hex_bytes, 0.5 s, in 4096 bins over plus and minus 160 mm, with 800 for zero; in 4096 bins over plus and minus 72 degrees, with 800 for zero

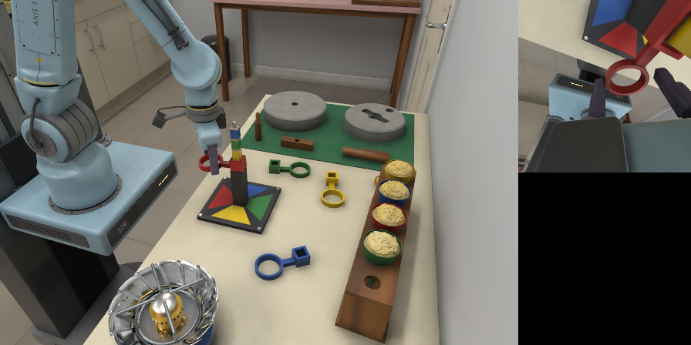R -124 450 669, 0 100 0, 29 0 -96, 63. Base. Camera 568, -2 61 79, 100 3 0

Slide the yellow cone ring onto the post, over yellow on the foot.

8007F8684800800800000800800800
